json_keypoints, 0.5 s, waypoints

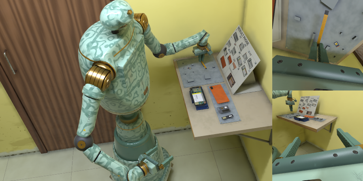R 322 -269 912, 46 88 -7, 87 -43 24, 110. L 316 558 884, -8 11 -99, -79 -61 0, 6. Base. Camera 741 -1170 2285, -36 64 -68, 92 37 -14
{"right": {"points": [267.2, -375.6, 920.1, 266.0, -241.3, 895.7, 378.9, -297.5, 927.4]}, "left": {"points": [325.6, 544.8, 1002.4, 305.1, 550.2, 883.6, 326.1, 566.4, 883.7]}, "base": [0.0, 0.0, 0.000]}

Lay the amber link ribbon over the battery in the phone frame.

{"right": {"points": [267.3, -375.8, 920.2, 266.1, -241.6, 895.8, 379.0, -297.8, 927.5]}, "left": {"points": [379.3, 346.8, 1017.7, 363.2, 350.7, 898.2, 384.0, 362.7, 898.2]}, "base": [-0.1, 0.0, 0.000]}
